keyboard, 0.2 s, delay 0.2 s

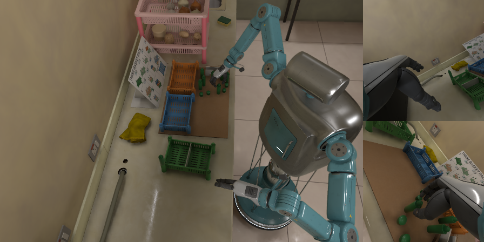R 152 1322 1211, 0 100 -1, -95 0 -32, 36, tips 15 21 124, 21 72 125, 4 72 125. L 127 1023 416, -34 84 41, 89 43 -14, 96, tips 16 13 123, 21 -104 125, 4 -107 125. Base. Camera 1418, -5 81 58, 100 6 0

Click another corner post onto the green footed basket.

R> f6 x12 thumb 0 1 0 index 0 -3 0 middle 0 -2 0
